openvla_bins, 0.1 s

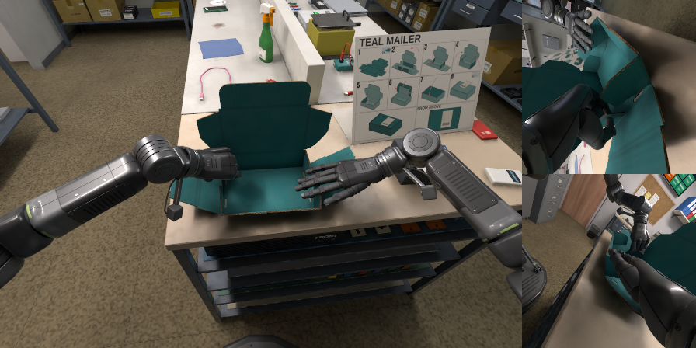R 185 68 638, -29 64 71, -95 -13 -27, 30, tips 56 103 75, 28 144 97, 4 153 102, -17 143 100, -40 123 85. L -97 5 670, -5 14 99, -99 8 -6, 0, tips 17 -37 106, 19 -51 107, 7 -45 63, -10 -43 56, -22 -41 51. Base. Head 0 48. Camera 542, 0 -66 -75

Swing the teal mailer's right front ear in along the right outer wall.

127 125 133 128 128 128 81 128 128 128 128 129 127 128 128 128 128 128 128 128 128 128 128 128 128 128 128 128 0 128 128 128 128 128 128 128 128 128 128 128 128 128 128 128 128 128 128 128 128
